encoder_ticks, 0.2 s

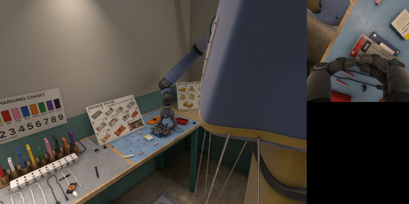R joints 61 76 -104 120 -54 -27 125, 427 -474 39, 0 0 -100, 100 2 0, 9, tips 0 -17 159, 15 15 160, -15 15 160. Torso joints 920. Base. Camera 155 648 676, 30 -89 -33, -95 -30 -5
2738,2908,860,3412,1432,1744,3474,9,0,-17,159,15,15,160,-15,15,160,920,0,0,2048

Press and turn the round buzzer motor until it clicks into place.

2744,2899,866,3410,1419,1749,3484,9,0,-16,159,15,15,160,-15,14,160,920,0,0,2048
